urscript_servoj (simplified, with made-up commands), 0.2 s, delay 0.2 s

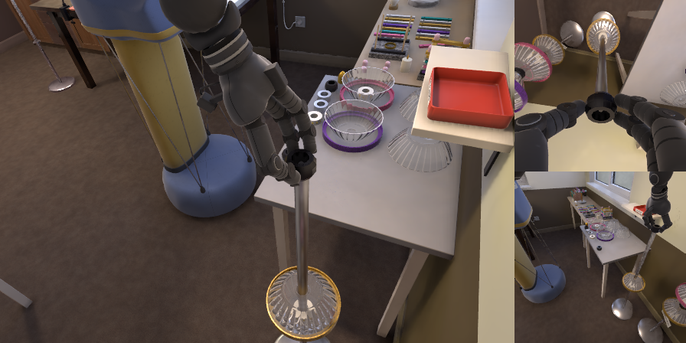R joints 115 64 -111 80 -67 9 4, 910 -638 1137, 42 11 -90, -24 97 0, 42, tips 0 -34 176, 15 31 178, -15 32 178. Torso joints 725. Base. Camera 1082 -972 1500, -42 56 -71, 85 51 -10
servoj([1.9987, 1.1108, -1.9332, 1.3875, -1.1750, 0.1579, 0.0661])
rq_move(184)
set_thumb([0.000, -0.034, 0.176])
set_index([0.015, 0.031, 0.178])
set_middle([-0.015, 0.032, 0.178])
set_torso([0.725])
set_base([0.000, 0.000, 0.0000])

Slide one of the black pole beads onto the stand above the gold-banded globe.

servoj([1.9275, 1.1258, -1.9269, 1.4035, -1.1107, 0.1317, 0.0680])
rq_move(209)
set_thumb([0.000, -0.020, 0.173])
set_index([0.015, 0.021, 0.175])
set_middle([-0.015, 0.020, 0.175])
